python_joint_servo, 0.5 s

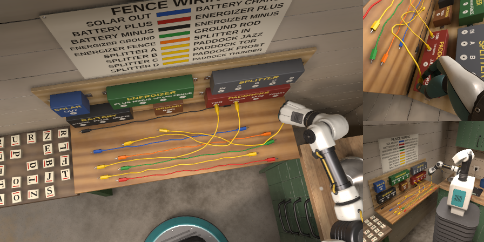R joints 6 78 89 95 -55 -78, 477 -577 154, 43 -35 -83, 52 85 -9, 1, tips 17 36 124, 16 59 126, 6 45 62, -10 44 56, -22 42 50. Torso joints 428. Base. Camera 288 -89 1293, 25 -10 -96, -37 -93 0
arm.servo_j([0.105, 1.353, 1.550, 1.656, -0.957, -1.354])
arm.gripper.move(0.001)
arm.move_thumb(0.017, 0.036, 0.124)
arm.move_index(0.016, 0.059, 0.126)
arm.move_middle(0.006, 0.045, 0.062)
arm.move_ring(-0.010, 0.044, 0.056)
arm.move_little(-0.022, 0.042, 0.050)
torso.move(0.428)
base.move(0.000, 0.000, 0.000)

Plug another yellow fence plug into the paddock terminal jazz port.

arm.servo_j([-0.021, 1.296, 1.464, 2.219, -0.714, -1.957])
arm.gripper.move(0.000)
arm.move_thumb(0.016, 0.047, 0.120)
arm.move_index(0.017, 0.047, 0.122)
arm.move_middle(0.006, 0.046, 0.062)
arm.move_ring(-0.010, 0.044, 0.055)
